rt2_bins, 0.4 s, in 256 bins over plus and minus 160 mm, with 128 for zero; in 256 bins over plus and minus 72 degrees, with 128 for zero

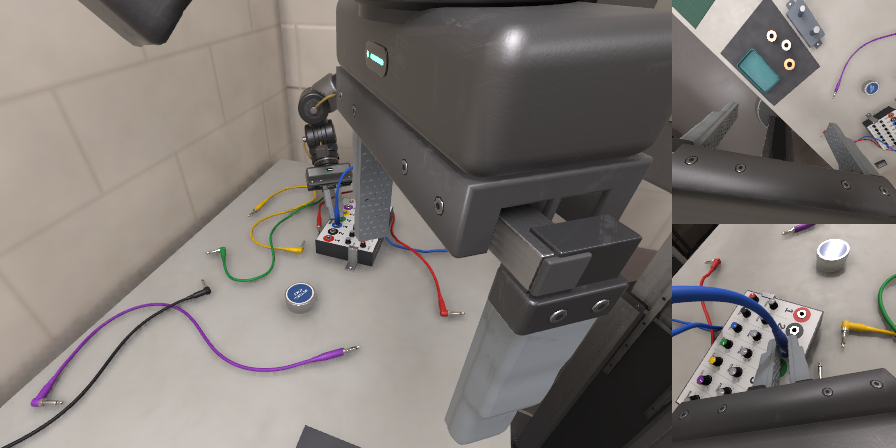R 351 -491 871, 0 74 -67, 100 -1 -1, 12. L 450 83 1229, 0 0 -100, 0 -100 0, 110. Base. Camera 513 190 1358, -19 -78 -59, -97 24 -2

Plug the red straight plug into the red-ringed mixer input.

0 128 126 129 128 128 128 202 128 128 128 128 128 128 0 128 128 128
